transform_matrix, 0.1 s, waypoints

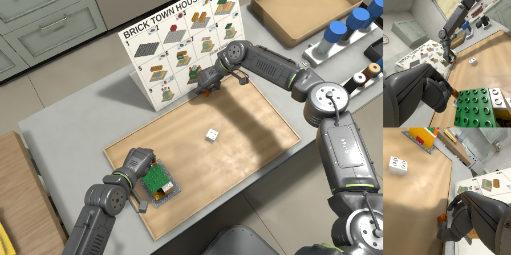R 607 -367 878, 0 0 -100, 50 87 0, 17, tips 14 19 90, 14 60 92, 5 36 62, -8 34 55, -18 33 50. L 543 -49 959, 3 -33 -95, -32 89 -32, 0, tips 17 -37 67, 14 -42 105, 5 -37 62, -8 -34 55, -19 -32 50. Base. Camera 323 29 1733, 25 -28 -93, -73 -68 1
right matrix: -0.865 0.502 0.000 0.607 0.502 0.865 0.004 -0.367 0.002 0.003 -1.000 0.878; gripper: 0.017; thumb: 0.014 0.019 0.090; index: 0.014 0.060 0.092; middle: 0.005 0.036 0.062; ring: -0.008 0.034 0.055; little: -0.018 0.033 0.050
left matrix: -0.946 -0.323 0.029 0.543 -0.314 0.892 -0.325 -0.049 0.079 -0.317 -0.945 0.959; gripper: 0.000; thumb: 0.017 -0.037 0.067; index: 0.014 -0.042 0.105; middle: 0.005 -0.037 0.062; ring: -0.008 -0.034 0.055; little: -0.019 -0.032 0.050
base: 0.000 0.000 0.000

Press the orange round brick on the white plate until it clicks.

right matrix: -0.867 0.498 0.002 0.608 0.498 0.867 0.004 -0.367 0.000 0.004 -1.000 0.863; gripper: 0.010; thumb: 0.014 0.024 0.090; index: 0.014 0.055 0.092; ring: -0.009 0.034 0.055; little: -0.017 0.033 0.050
left matrix: -0.943 -0.333 0.020 0.544 -0.322 0.892 -0.317 -0.050 0.088 -0.305 -0.948 0.954; thumb: 0.017 -0.037 0.068; index: 0.014 -0.042 0.106
